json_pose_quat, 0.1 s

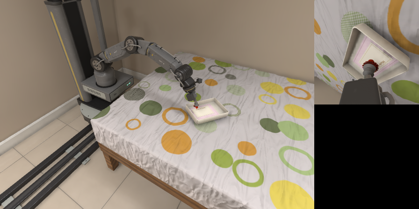R 792 -42 67, 53 -3 -85, -85 -3 -53, 0. Base. Camera 960 -761 674, -39 66 -65, 86 51 0
{"arm": {"position": [0.792, -0.042, 0.067], "rotation": [0.180, -0.686, 0.674, -0.207], "gripper": 0.000}, "base": [0.000, 0.000, 0.000]}

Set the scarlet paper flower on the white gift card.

{"arm": {"position": [0.799, -0.011, 0.062], "rotation": [0.185, -0.687, 0.676, -0.190]}}
